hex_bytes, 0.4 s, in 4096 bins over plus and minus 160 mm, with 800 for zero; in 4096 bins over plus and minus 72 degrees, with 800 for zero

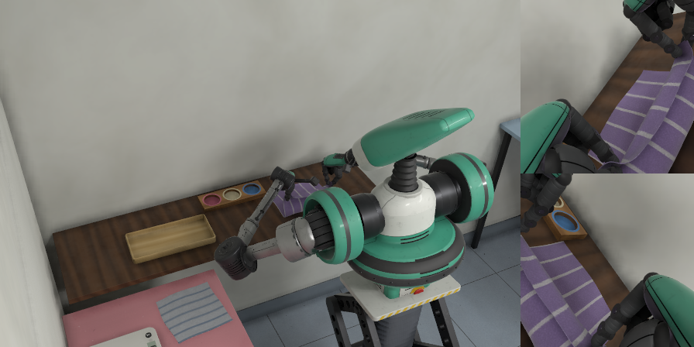R 250 1324 1693, -12 99 8, -80 -14 58, 0, tips 13 31 123, 20 42 123, 7 45 63, -10 43 56, -22 42 51. L 103 1324 1610, 1 99 14, -9 14 -99, 0, tips 15 -38 125, 17 -51 125, 6 -45 63, -10 -43 56, -22 -41 51. Base. Camera 1403, 0 61 80, 100 0 0

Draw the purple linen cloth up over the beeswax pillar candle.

7728E887E8F67FE80DFFF80080080080080080080080080080080080080080080077F71E88070B801803FF3800800800800800800800800800800800800800800800800800800
